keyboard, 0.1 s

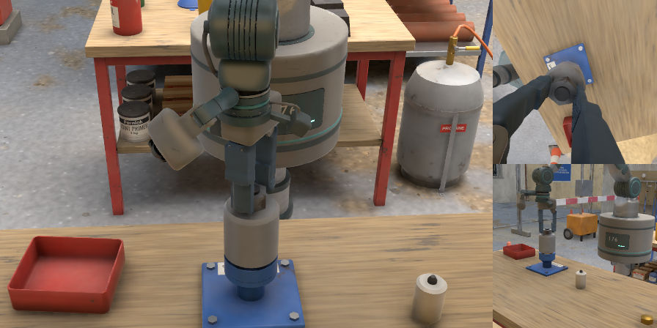R 0 526 751, 0 100 0, -52 0 -86, 39. Camera 721, 0 53 85, 100 0 0

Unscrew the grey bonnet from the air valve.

> d4 q13 x39
